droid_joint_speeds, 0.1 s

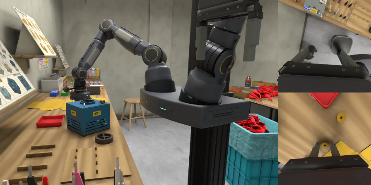R joints 48 47 20 100 -58 37 -17, 409 -411 16, 0 0 -100, 50 -86 0, 35. L joints 4 -6 -25 102 -21 75 -24, 299 438 343, 0 0 -100, 0 -100 0, 110. Torso joints 582. Base. Camera 654 744 337, -46 -87 -17, -88 47 2

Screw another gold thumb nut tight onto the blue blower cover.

[0.00, 0.00, 0.00, -0.01, 0.01, 0.02, -0.02, 0.91, 0.00, 0.00, 0.00, 0.00, 0.00, 0.00, 0.00, 0.00, 0.000, 0.000, 0.000, 0.00]
